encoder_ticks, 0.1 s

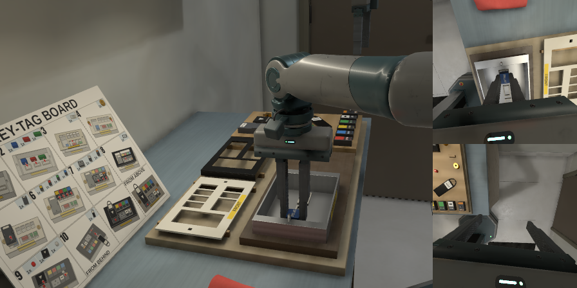R joints 100 62 -80 122 -76 103 -118, 476 -330 216, 0 0 -100, 0 -100 0, 128. L joints 85 86 -90 119 -93 85 -49, 436 505 51, 0 0 -100, 99 13 0, 23. Torso joints 632. Base. Camera 210 1177 469, 46 -81 -36, -88 -46 -7
3188,2757,1133,3441,1186,3220,708,128,3010,3022,1023,3402,990,3016,1489,23,632,0,0,2048

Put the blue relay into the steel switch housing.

3188,2757,1133,3441,1186,3220,708,128,3007,3024,1021,3406,987,3011,1492,9,632,0,0,2048
